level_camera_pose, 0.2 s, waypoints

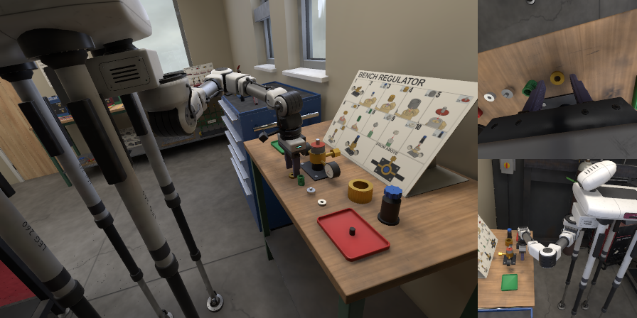R 115 401 648, 0 100 0, -21 0 98, 48. Base. Camera 1282, -8 46 89, 99 17 0
R529600412500600500479500598048 B500500500

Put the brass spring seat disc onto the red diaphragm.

R529601412500600501479499598048
